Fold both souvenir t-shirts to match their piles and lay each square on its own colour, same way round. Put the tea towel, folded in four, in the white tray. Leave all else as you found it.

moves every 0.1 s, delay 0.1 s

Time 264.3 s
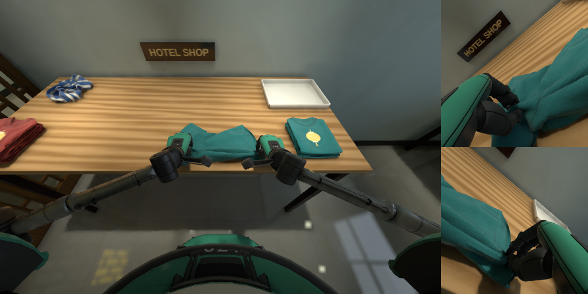C553 R539618335500595531499469595000t517548621i523559626m504555624r487552622l473554609e611573249 L469617335500595531500531405000t516455622i521440626m504441626r487448622l472446610e393576256 E500548

R501499500t498485503i498502499m500507501r500510500l500508500 Lt499512502i500499499m500497499r500489500l500493500
R501499500499500500500t498487503i499500499m500505501r500506500l500506500 L499499500498500500500t498510502i499501499m500500499r500494500
R502499499499500500500t499482503i500507500m500509501r500509500l500509500 Lt499515501i500494499m500494499r500492500l501493500
R502498499498500500500t499494501i500503501m500502501r500503500l500504500 L499499499499500500500t499507501i500497500m500498500r500498500l500496500
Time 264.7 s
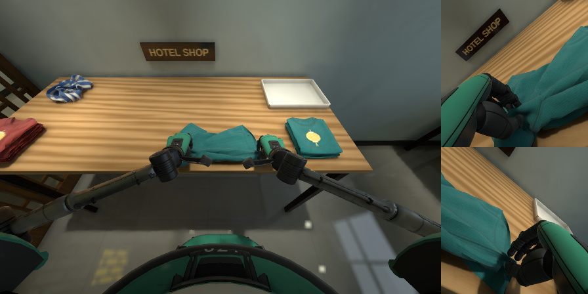C553 R540618335500596529500471596013t515533624i521561625m504561625r487561622l472562609e611572249 L468616335500596529500529404012t515467624i521440625m504440625r487439622l472438610e393575256 E500548

Rt500493500i500507500m500506500r500507500l500508500 L500499499499500500500t500508500i500493500m500493500r500493500l500493500
R500498500499500500500t500499500i500501500m500501500r500502500l500502500 L500498499499500500500t500501500i500497500m500497500r500497500l500496500
R501493500499500500500t500494500i500506500m500507500r500507500l500507500 L499492500498500500500t500506500i500492500m500492500r500492500l500492500
R501486500498499500500t500499500i500502500m500502500r500502500l500502500 L499486501498501500500t500501500i500498500m500498500r500498500l500497500
